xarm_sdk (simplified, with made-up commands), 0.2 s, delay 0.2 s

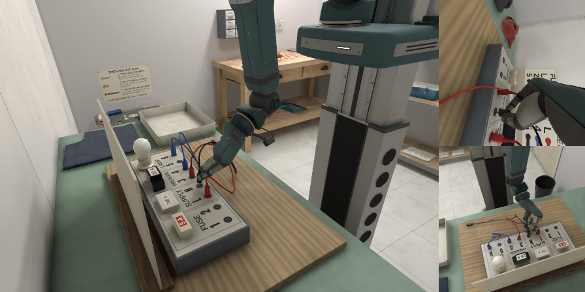R 530 85 105, 60 -36 -72, 61 79 11, 1, tips 15 34 125, 16 56 126, 6 45 63. Camera 697 591 461, -34 -81 -47, -91 41 -5
arm.set_servo_cartesian([530.4, 85.0, 104.7, 171.4, 43.6, 136.4])
arm.set_gripper_position(10)
arm.move_thumb(14.6, 34.4, 124.5)
arm.move_index(15.9, 56.3, 125.8)
arm.move_middle(6.4, 44.9, 63.5)

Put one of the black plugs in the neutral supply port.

arm.set_servo_cartesian([531.3, 83.8, 97.5, 171.5, 43.6, 136.5])
arm.set_gripper_position(0)
arm.move_thumb(17.0, 54.2, 117.5)
arm.move_index(19.0, 37.2, 117.7)
arm.move_middle(6.3, 45.2, 62.8)
